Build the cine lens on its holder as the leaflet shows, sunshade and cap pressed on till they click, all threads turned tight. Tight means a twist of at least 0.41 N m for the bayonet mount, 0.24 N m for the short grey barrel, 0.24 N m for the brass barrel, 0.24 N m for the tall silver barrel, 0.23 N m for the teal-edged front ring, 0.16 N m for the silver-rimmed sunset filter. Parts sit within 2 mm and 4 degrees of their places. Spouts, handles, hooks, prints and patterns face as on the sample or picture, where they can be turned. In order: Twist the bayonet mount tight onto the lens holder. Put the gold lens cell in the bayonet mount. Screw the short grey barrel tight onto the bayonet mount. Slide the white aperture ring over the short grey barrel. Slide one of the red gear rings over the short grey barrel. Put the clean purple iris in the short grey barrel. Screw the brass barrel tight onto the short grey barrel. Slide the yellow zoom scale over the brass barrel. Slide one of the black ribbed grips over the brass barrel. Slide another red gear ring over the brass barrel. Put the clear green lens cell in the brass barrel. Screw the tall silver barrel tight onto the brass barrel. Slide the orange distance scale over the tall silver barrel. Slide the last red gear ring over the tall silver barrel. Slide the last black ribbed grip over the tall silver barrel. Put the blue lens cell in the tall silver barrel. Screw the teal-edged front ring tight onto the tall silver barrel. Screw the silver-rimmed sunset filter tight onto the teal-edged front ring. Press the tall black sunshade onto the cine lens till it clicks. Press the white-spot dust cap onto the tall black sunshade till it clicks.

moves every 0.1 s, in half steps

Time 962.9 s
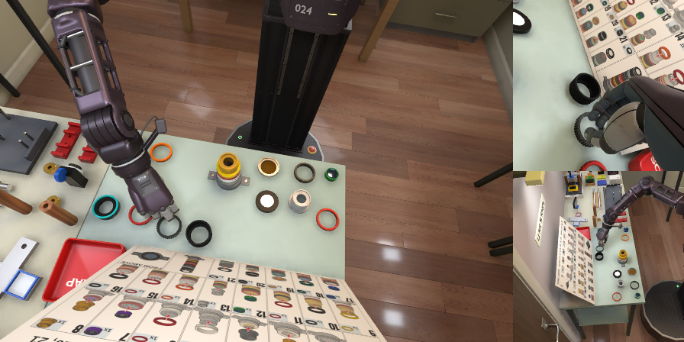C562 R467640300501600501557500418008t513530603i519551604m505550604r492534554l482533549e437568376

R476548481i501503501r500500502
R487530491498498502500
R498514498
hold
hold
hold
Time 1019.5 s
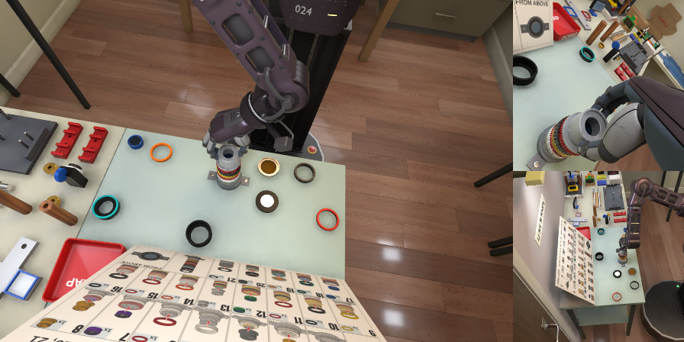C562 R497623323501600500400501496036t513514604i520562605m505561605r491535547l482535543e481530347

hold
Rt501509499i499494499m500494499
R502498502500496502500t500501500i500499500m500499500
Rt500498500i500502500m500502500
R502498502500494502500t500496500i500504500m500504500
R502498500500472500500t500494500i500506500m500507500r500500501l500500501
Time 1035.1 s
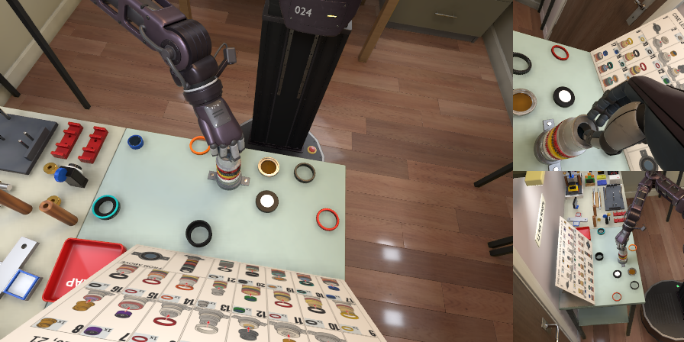C562 R498618322500600500558500418011t513528604i520551605m505552605r492534556l482533550e434558383

Rt500504500i500494500m500495500
Ri500494500m500495500
Rt500504500i500494500m500495500
R500498502t500498500i500498500m500502500
R491496511504498498500t500483500i500516500m500517500
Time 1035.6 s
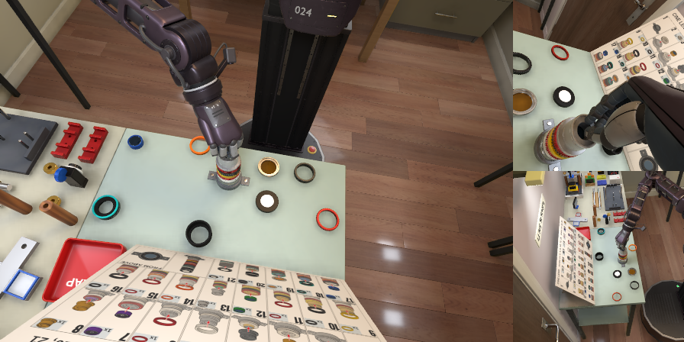C562 R498617323500600500558500419003t513531604i520545606m505548605r492534556l482533550e434558383

R481492524507494491500t500471500i501526500m500527500
R466488538512490485500t500470500i501531500m500529500
R455486547516486480500i499523499
R451490550518484478500m500510499
R455496547519482476500
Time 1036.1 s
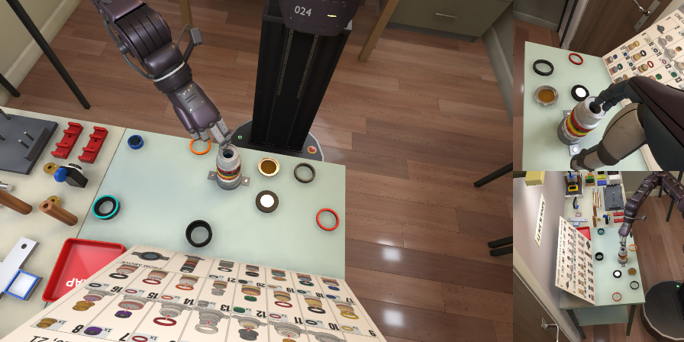C562 R488615333513598512566500425069t513498605i520580605m505580605r492534556l482533550e430560396

R460508543521482476500m500501500
R466516538524482477500
R471526529524482479500
R475536525524482479500
R480550520524482479500
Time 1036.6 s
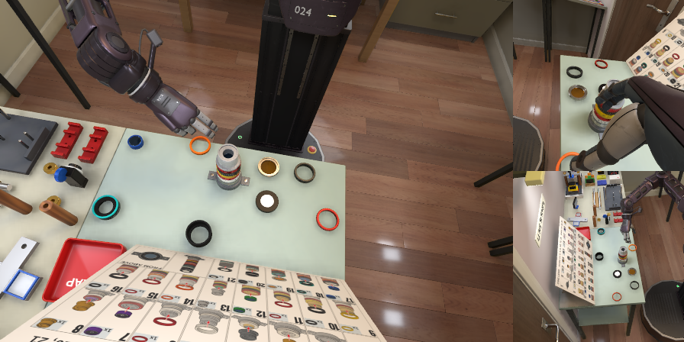C562 R481621341528590533576500435070t513498605i520581605m505580605r492534556l482533550e429564401

R484560518524482481500
R487574511524482481500
R491584507524484483500e517528434
R496582502521486486500
R500568500517488490500
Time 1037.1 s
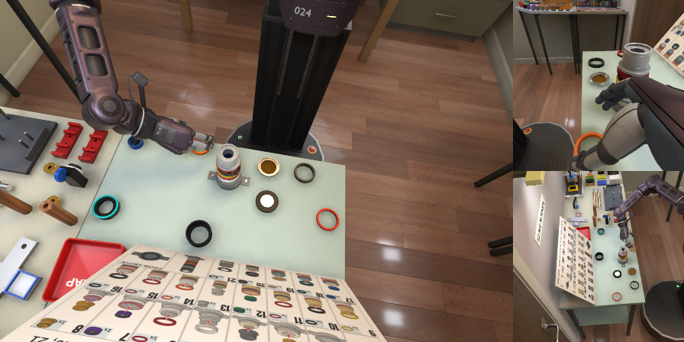C562 R478638344535577554584500446070t513498605i520581605m505580605r492534556l482533550e432571388

R502544502
R502518502504498498500
hold
hold
hold
R502500500
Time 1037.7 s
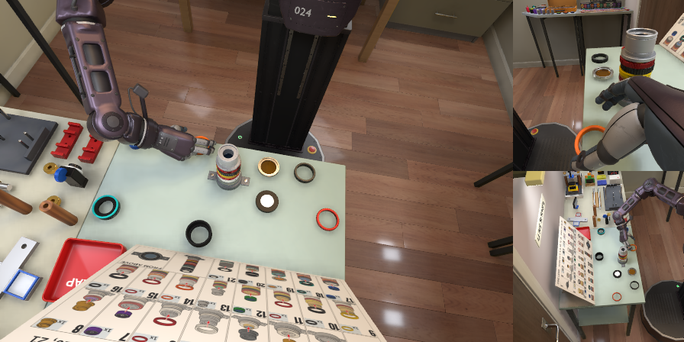C562 R478642344535574557585499448070t513498605i520581605m505580605r492534556l482533550e434574384

Rt500499500i499502500m500491498
Rt500496500i496505500m499473490
Rt500493499i494507499m499460471
Rt500493499i494505499m500469464
Rm501484469
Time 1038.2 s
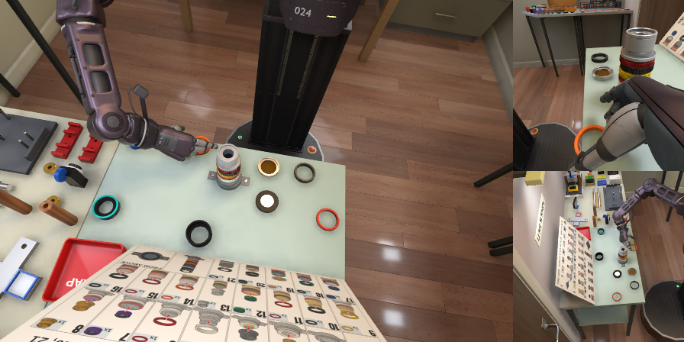C562 R478642344535574557585500448061t513490603i514588604m504539573r492534556l482533550e434574384

hold
hold
hold
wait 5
R502506502t500508502i500496501
R502514502500500502500t500510502i500495501
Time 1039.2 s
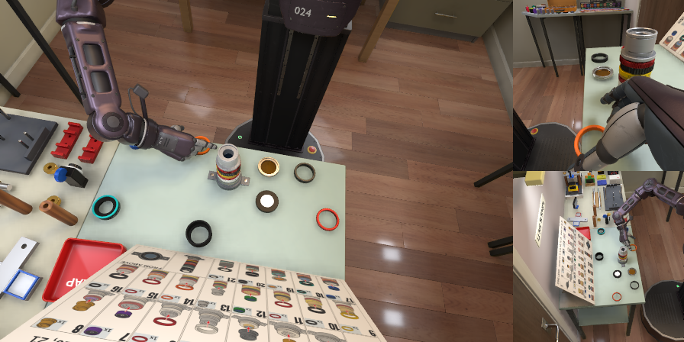C562 R478643344535574557585500448058t513491603i513586605m505537563r492534556l482533550e434575384

R502524502t500509501i500495500e504520498
R502530502i500499499
R502530502t500503500i500501499
R502526500i500503499
R502518500500500500500i500503498
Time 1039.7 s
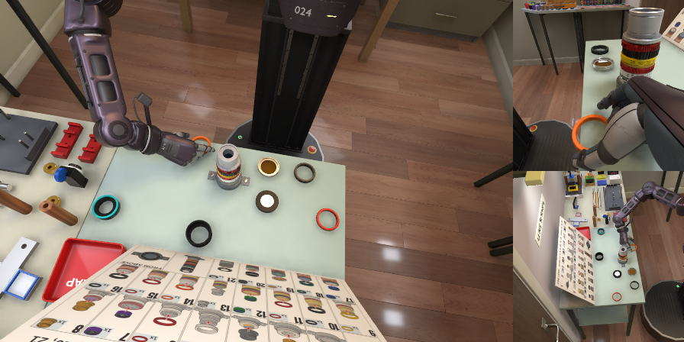C562 R478649344535574557585500448044t513500605i513577607m505537563r492534556l482533550e435579382

R502512502i500504498
Ri500506499m500500499
Rt500506500i500501500m500500498r500500499l501500499
Rt500500499i500503499m500500499r500499500l501500500
Ri500501499r500499500
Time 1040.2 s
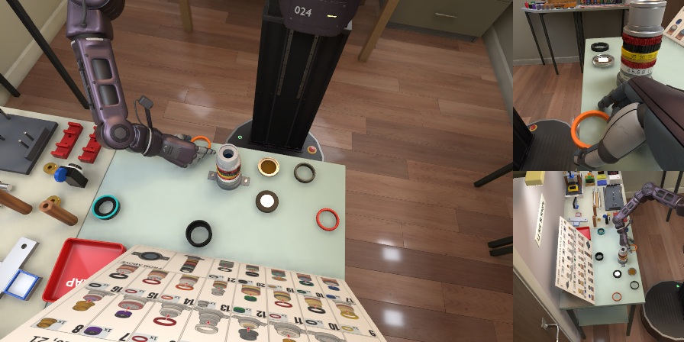C562 R478651345535574557585500448041t513504605i513579607m505537562r492534555l482533550e435580382

Ri500502499m500500501r500500501
Ri500503498r500501500
R502500500t500507500i500503498
R502502500i500504498
Ri500508498
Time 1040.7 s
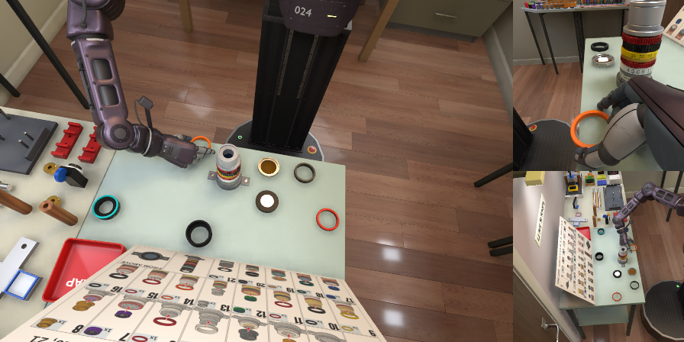C562 R478651344535574557585500448038t513507604i513577607m505537562r492534556l482533550e436580382

Rt500505500
hold
Rt499504500
Rt499504500
Rt499504500
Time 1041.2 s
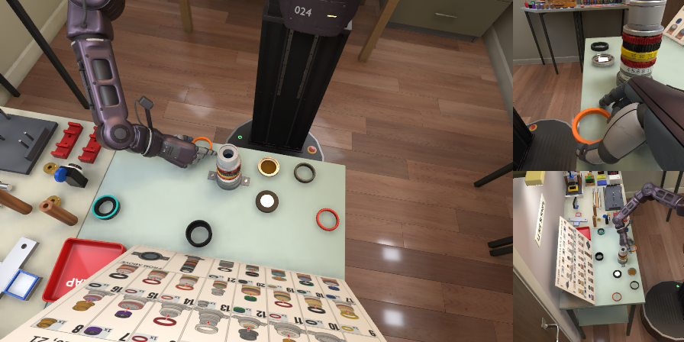C562 R478651344535574557585500448036t514511604i513583606m505537562r492534556l482533550e436580382

hold
hold
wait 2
Rt499499500i500499500
Rt499504500i500494501m500500499r500500499l500500499
Rt500509499i500490502m500500497r500500497l500500498
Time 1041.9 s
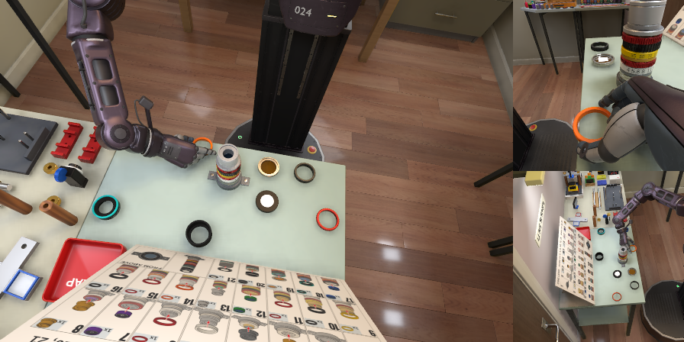C562 R478651344535574557585500448033t514512604i513579607m505537562r492534555l482533550e436580382

Rt500510499i500492501
Rm500500497l501500498
R506498499498504496500t500509499m500500497r500500498l501500498
R510496497497506494500i500495500r500500498
Rt500510498m500500497r500500498l500500498
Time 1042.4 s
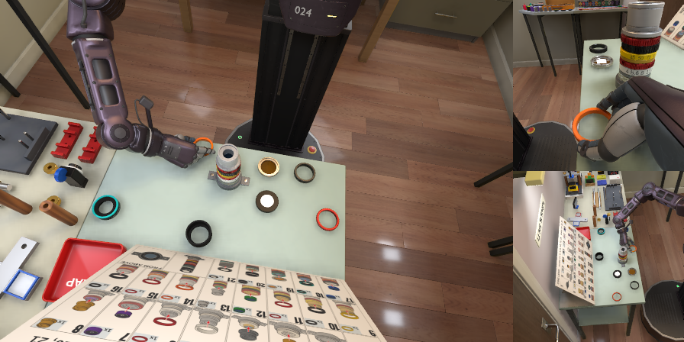C562 R479651344537574556584498446030t514514604i513575607m505537557r492534552l483533547e435580382

R506498497498502498500i500495500r500500498l500500498
hold
Rm500500498r500500498l500500498
hold
hold
Ri500495500m500501498r500501499l500501499
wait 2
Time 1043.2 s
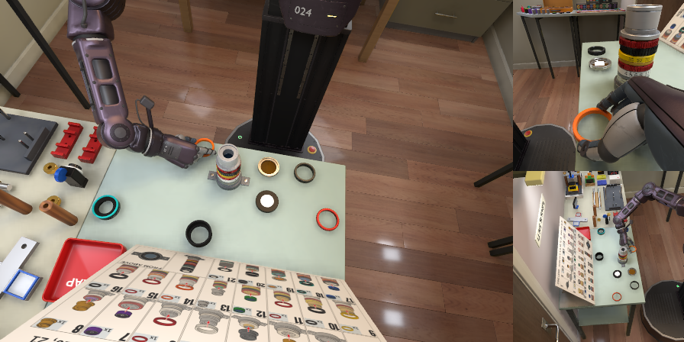C562 R479651344539574555584497445030t514514604i513575607m505538553r492535548l482534543e435580383

R502500502
Ri500495500r499501499l500501499
hold
hold
R502500500
hold
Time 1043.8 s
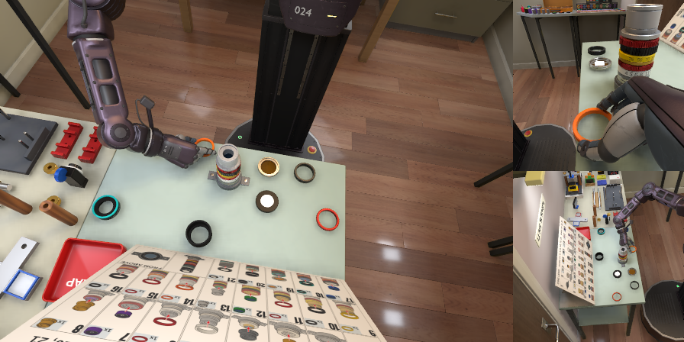C562 R479651344539574555584497445030t514514604i513575607m505538552r491535547l482535543e435581383

hold
hold
R502502502500502498500t500507500i500498500r500501500
R500504502t500505500i500501500
R500504502498502498500t499503500i500502499m500500501r500500501l500500501
Rt498502500i500502499m500499502l500500502
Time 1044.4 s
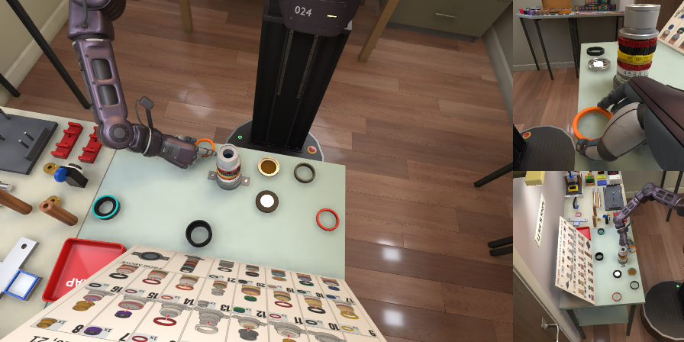C562 R479651344540574554583496444030t515515604i513577607m505538553r491536548l482535543e435581383

Rt497500500i500502499m500499503r500499502l501499502
Rm500499503r500499502l501499502
Ri500503499m500500503r500499503l501499502
Rt496500500m500500503
Rl500500502
R502502504t496503500i500499500l500500501
R502500504i500498500m500500499r500500499l500500499
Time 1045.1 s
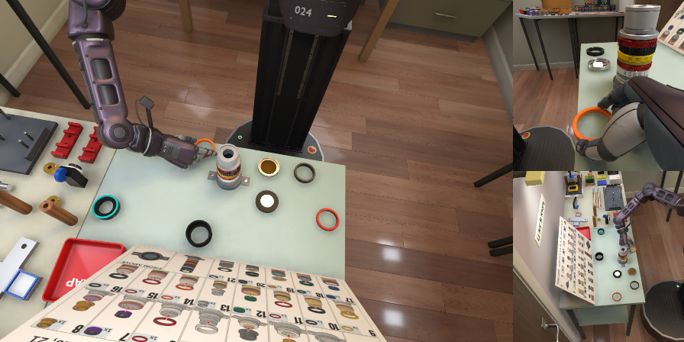C562 R479651344540574554583495444030t515514604i513578607m505537558r491535551l482534547e435581383

R502498504t496504499m500500498
R502498502t497504499i501499500r500501498l500501498
R500496498500502500500m500500498
R493494493
R482496484500504500500t500505500r500500499
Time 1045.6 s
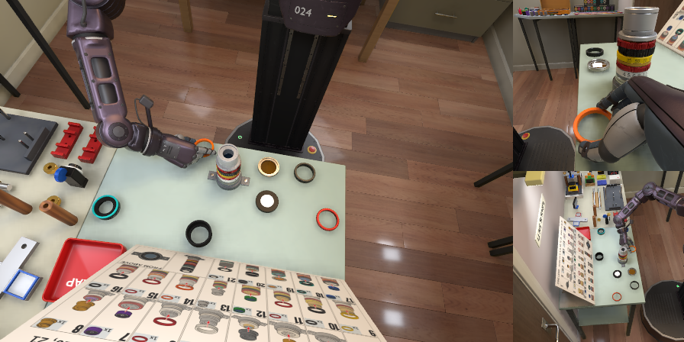C562 R479650343540574553583496444030t512514604i514576607m505537555r492535549l482534545e435581383

R473496475500508500500
R466498465500510500500
R460498462500512500500
R457500460500512500500t502505499i499500499
R460498462500512500500
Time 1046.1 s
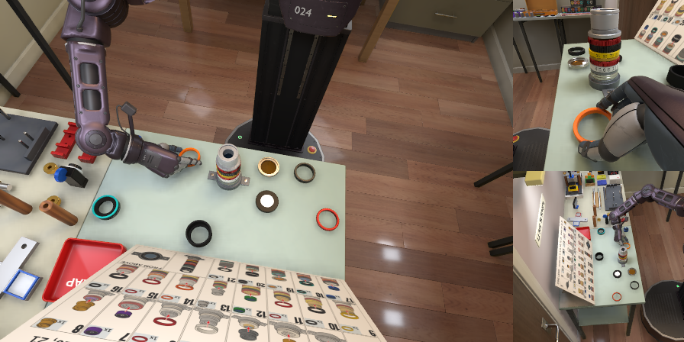C562 R471650336544574550578495438030t512514605i514576607m505537555r492535549l482534545e437583380

R466498467500510500500
R478498478
R487500487500504502500
hold
hold
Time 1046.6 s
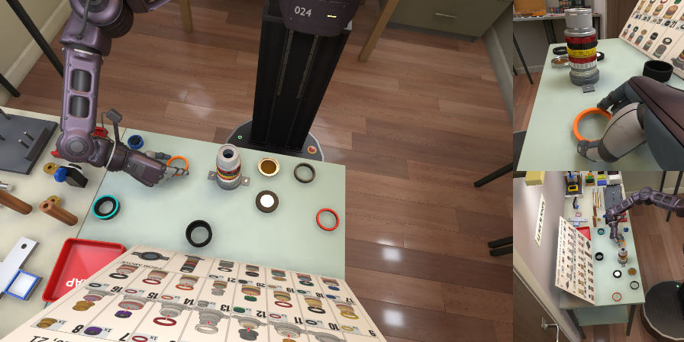C562 R464650330547574548574496433030t513514604i513576607m505537555r492535549l482534545e439584377

hold
R502492502491502507500
R500486500483504514500
R498484500474508521500e470474556
R496484500467512530500e467474568
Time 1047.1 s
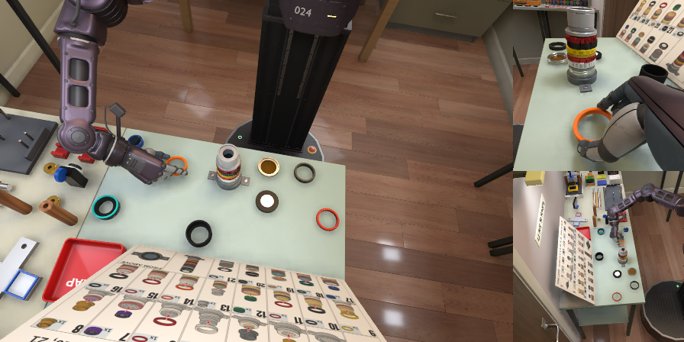C562 R464648329542582539573495432030t513514604i513576607m505537555r492535549l482534545e436581382

R494482501458516541500
R494482501451518550500
R496484500451518552500
R498486498453518551500
R500488496461516545500
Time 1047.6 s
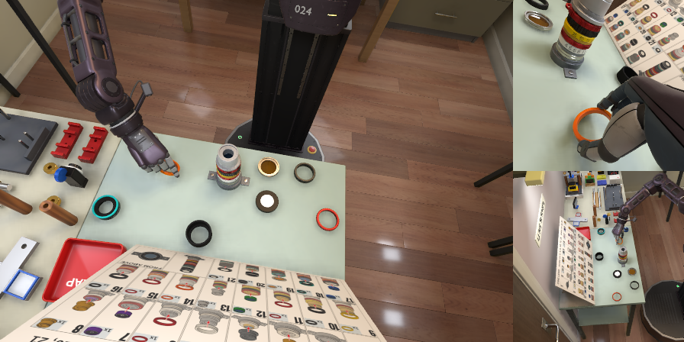C562 R461646328509600501564496423030t513514604i513576607m505537555r492535549l482534545e429572401

R502492496468512538500
R502496498471510533500
R502498498475508531500
R502500498474510535500
R500502496472512541500
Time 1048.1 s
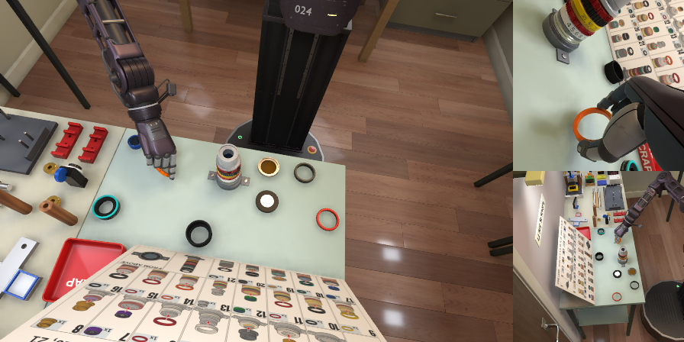C562 R460645327479595479559495419030t513514604i513576607m505537555r492535549l482534545e428572406

R499502494471514545500e504532500
R497504490467516552500
R497508490464518558500
R497506488466518558500
R499504490471514551500
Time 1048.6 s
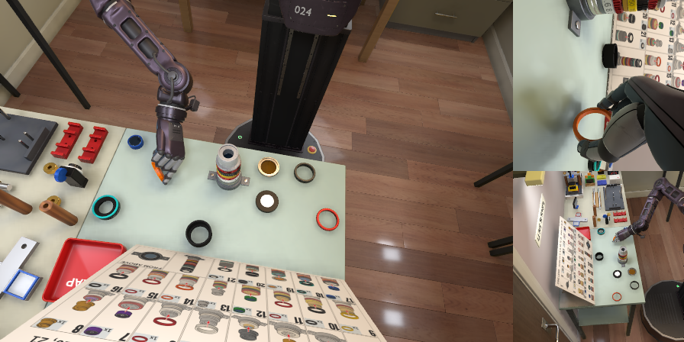C562 R458646325439570462550496413030t513514604i513577607m505537555r492535549l482534545e430582402

R499502492478512541500
R500502496485508530500
R500504498492506519500
R500506500
R502504500
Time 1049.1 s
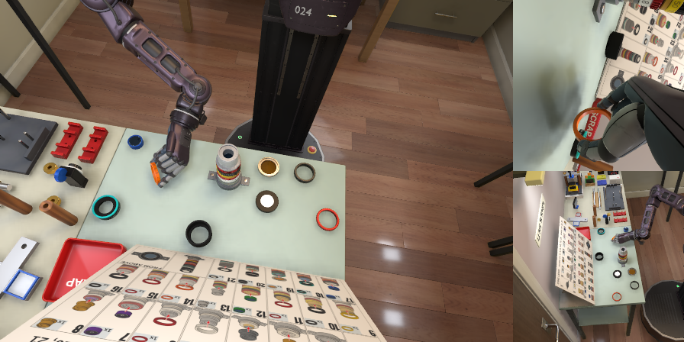C562 R457646323423550460545496411030t514514604i513577607m505537555r492535549l482534545e433589397

hold
hold
R504502502
R506502501t501503500i500500499
R508504503t501502500i500501499
R510504503m500500501r500500501l501500501
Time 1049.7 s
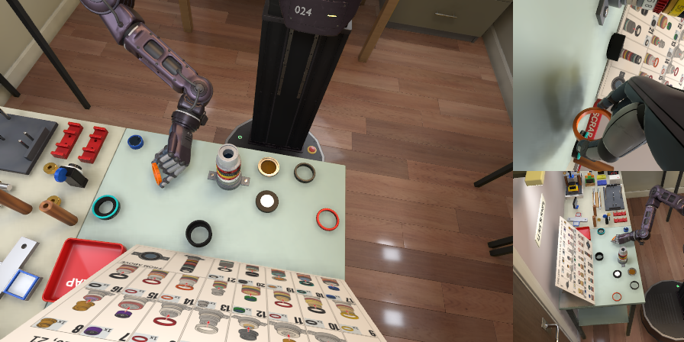C562 R457647324423550460545497411030t514514604i513577607m505537555r492535549l482534545e434590396

R511504505502500496500t500502500i499502499
R513506505503500494500
R511506505505500491500i500503499m500500501r500500501l500499501
R511508505505500489500t499502500i501502499
R508506503505500489500t499500500m500500501
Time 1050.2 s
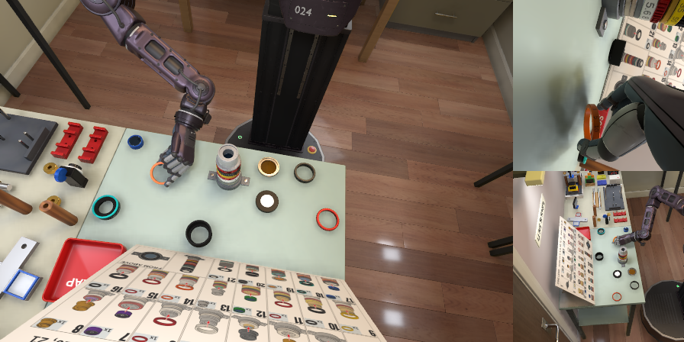C562 R460648325425554461545497411028t514515604i512576607m505537556r492535550l482534546e434590396

R508508503503500492500t499502500i500505498m500500506r500499505l500499504
R506506501503500494500t499503500i500505498
R504506502503500494500i499505498r500499504
Rt500503500i500504498
Rt500498500i500506498
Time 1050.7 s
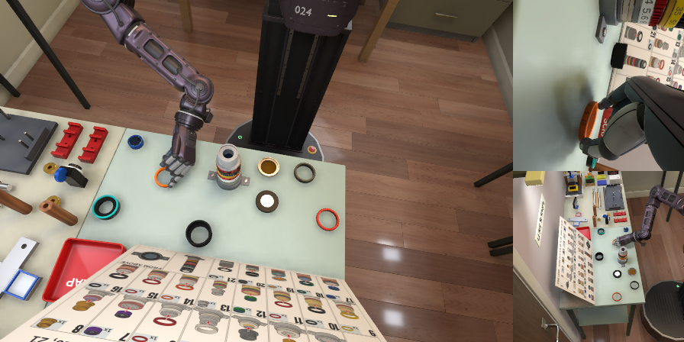C562 R461650325429560463544496410026t512518604i512577607m505537562r492534555l482533550e434590397

Rt501501500i501503500m500500499r500500499l501500499
Ri500503500m500500497r500500498l501501498
hold
Rm500500497r500500498
R502500500t500482500i500500499m500500502r500500502l500500501
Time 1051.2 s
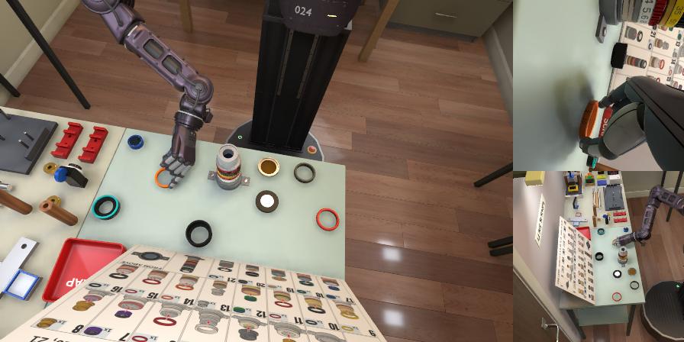C562 R461650325429560463544496410027t513519604i513579607m505537559r492534553l482533548e434590397

Rt500473499i500504498r500500502
Rt500477499m500500503
Rt500490499l500500501
hold
R502498500
R502496500
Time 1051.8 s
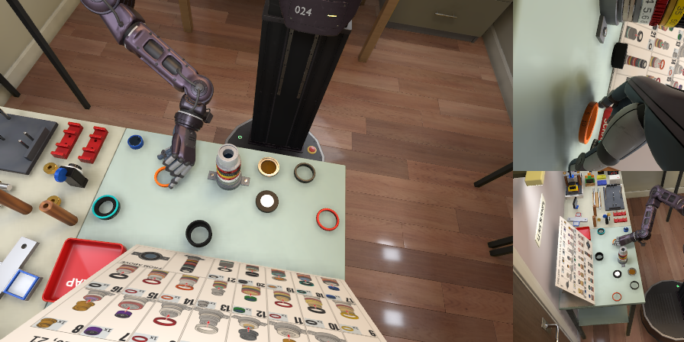C562 R461650325429560463544496410051t513494604i513580606m505537562r492534555l482533550e434590397

R502492498503498494500
R500488498510498483500
R498484496517496472500
R498480496524494463500
R498476496529492455500
